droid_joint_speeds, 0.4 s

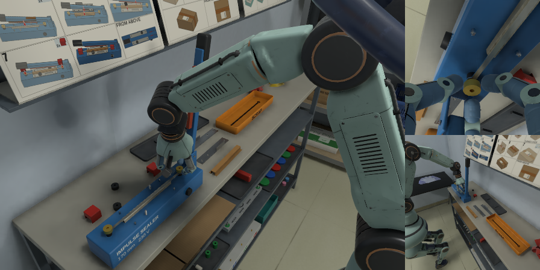R joints -10 11 103 -24 52 27, 471 6 937, 14 -27 -95, 99 -4 15, 24, tips 0 -20 147, 17 10 146, -17 10 147. Torso joints 165. Base. Camera 50 498 1489, 47 -68 -57, -82 -58 1

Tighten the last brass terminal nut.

[0.24, -0.21, 0.35, 0.49, -0.63, -2.26, 0.83, 0.000, 0.000, 0.000, 0.000, 0.000, 0.000, 0.000, 0.000, 0.000, 0.000, 0.000, 0.000, 0.000]
